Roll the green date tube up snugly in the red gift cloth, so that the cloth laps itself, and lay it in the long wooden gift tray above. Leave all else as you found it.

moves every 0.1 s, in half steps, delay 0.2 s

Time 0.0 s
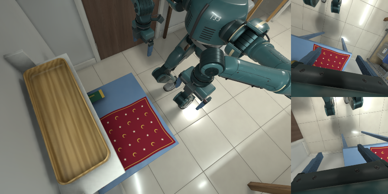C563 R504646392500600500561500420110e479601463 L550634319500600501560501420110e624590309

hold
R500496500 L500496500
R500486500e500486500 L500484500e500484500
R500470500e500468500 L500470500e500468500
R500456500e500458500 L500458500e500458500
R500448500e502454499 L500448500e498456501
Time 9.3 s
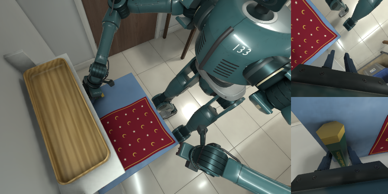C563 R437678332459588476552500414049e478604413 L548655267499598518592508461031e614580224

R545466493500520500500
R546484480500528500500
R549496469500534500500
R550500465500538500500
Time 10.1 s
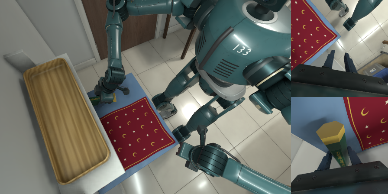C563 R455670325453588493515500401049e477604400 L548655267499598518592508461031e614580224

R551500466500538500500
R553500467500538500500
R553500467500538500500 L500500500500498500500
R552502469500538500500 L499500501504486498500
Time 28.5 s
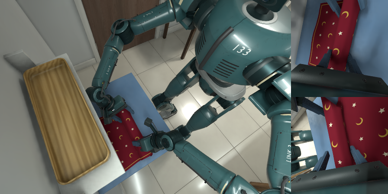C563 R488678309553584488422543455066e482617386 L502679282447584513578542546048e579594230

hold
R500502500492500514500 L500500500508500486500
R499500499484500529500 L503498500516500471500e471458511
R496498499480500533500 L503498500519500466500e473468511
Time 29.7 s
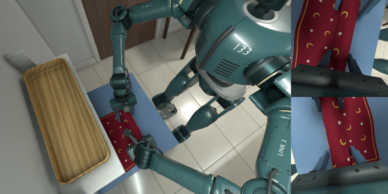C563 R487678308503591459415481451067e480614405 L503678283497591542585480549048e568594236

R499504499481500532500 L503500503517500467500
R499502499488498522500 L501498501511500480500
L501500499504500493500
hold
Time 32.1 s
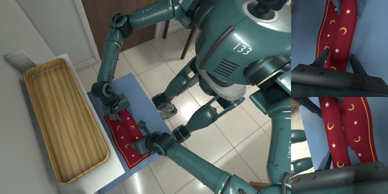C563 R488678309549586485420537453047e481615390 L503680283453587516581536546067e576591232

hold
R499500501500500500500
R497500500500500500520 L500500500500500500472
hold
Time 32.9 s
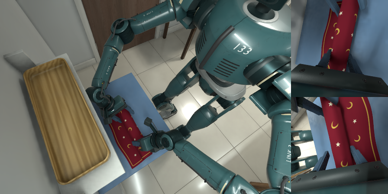C563 R488678309554583488422543454067e482616385 L502679283447584512578542546048e579595231

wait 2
R497502500492500514500 L501500499508502486500
R497500500484500529500 L503498500516500471500
R499498499480500533500 L501496501519500466500e478476509
R497498497480500533500e487482546 L503496503520500464500
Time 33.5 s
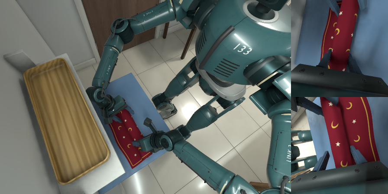C563 R488678309548587485419536453067e481615390 L502679282453587516581535547048e576590232

R497500497481500534500 L506498503522500465500
R497498497480500536500 L503496503522500465500
R500502500480500533500 L503498503520500464500
R499502499480498533500 L503498503520500464500
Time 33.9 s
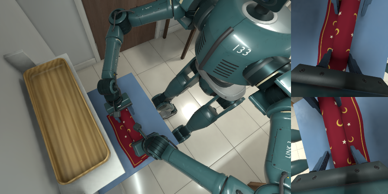C563 R487678309524593472414507450067e479612399 L503679282476593529586507550048e573591233

R499504499480498533500 L503498503520500467500
R499502499480500533500 L503498503520500467500
R499504499480500533500 L503500503520500467500
R499504499480500533500 L501500501519500468500
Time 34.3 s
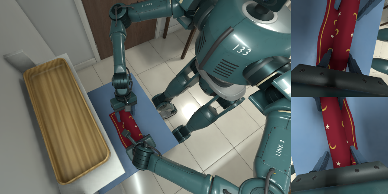C563 R487679308501591458416478451067e479613406 L503678283500590543584477549048e567597237

R499502499488500522500 L501500501512500478500
R499502499
hold
R499506499500500500472 L499500499499500501519
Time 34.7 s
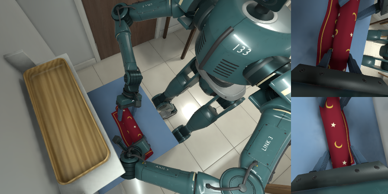C563 R487678308485584448422457454067e480615409 L504678284517583553578456545048e562601241

L499500499
L499500499500500500500
hold
hold
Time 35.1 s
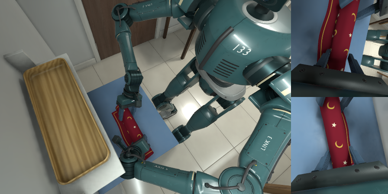C563 R487679308485584448422457454051e481616409 L504678283516584553578456545065e562601241

hold
R500500500501500499500 L501502499499500501500
R500498500510500487500 L501502499492500514500
R500498500516500474500 L499500499484500529500
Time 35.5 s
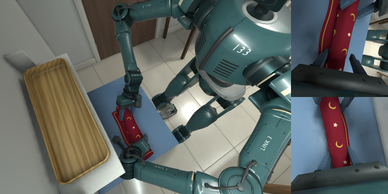C563 R487679308485584448422458454049e481616409 L504678283516584552578457545067e563601241

R501498501520500467500 L497498500481500534500
R501496501520500464500 L497500500480500533500
R501496501520500464500 L499500499480500533500
R501498501520500467500 L497500497481500534500
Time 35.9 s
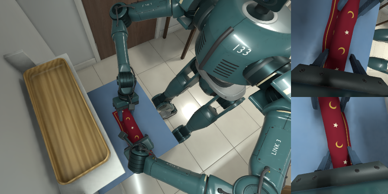C563 R487679308505592460415483450049e479612404 L503678283496591541585482550067e569595236

R504498501520500467500 L497502497481500534500
R504498501519500466500 L499502499480500533500e513466493
R503500503519500466500 L497502500478500535500e510480493
R501500501520500467500 L497504500480502536500
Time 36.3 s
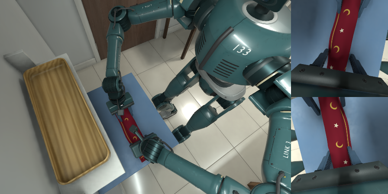C563 R488678309529592474414512450048e479612397 L503679282472592527586511550067e573589233

R501500501520500467500 L499504499481500534500
R504500501519500468500 L499504499481500532500e536552485
R501500501511500480500 L496500499488500522500
hold
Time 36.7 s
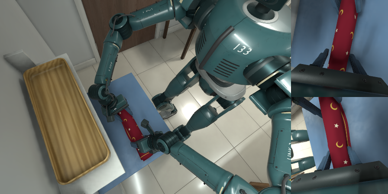C563 R488678309551585487421540454048e481614387 L503679283450586515580538546067e579594231

hold
R501502501500500500519 L497500500500500500472
hold
R500500500 L500500500
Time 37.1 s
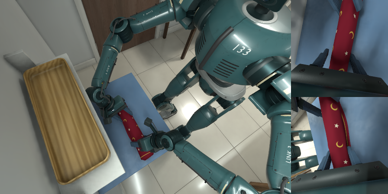C563 R488678309554583488422544454058e481615385 L502679283447584513578542546059e580596230

hold
hold
hold
R500500500500500503500 L501502499500500497500
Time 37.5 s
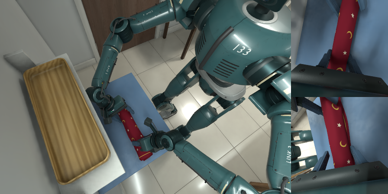C563 R488678309554583488422543454067e481615385 L502679283447584513578542546048e580596230

R499500499492500514500 L501502499508500486500
R496500499485500527500 L503500500516500471500
R497500500480500533500 L504498501520500464500
R499500499478500535500 L503498503520500464500
R497500497478500535500 L501498501520500464500
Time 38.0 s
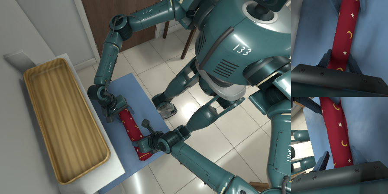C563 R488678309542589482417529452067e480613392 L502679282459589519583528548048e575589232

R497500497481500534500 L503498503522500465500
R499500499481500534500 L504500504522500465500
R499500499480500533500 L504500504520500467500
R499502499480500533500 L503500503519500466500
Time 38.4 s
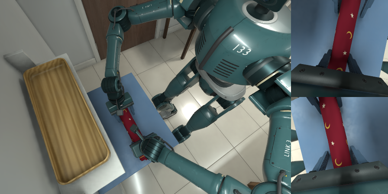C563 R487678309518593468414499450067e479611401 L503678282482593533586499550048e571591234

R499504499480498533500 L501500501520500464500
R499504499480498533500 L501500501522500465500
R497504500481500532500 L503500503519500468519
R499502499488500522500 L501500501511500480500
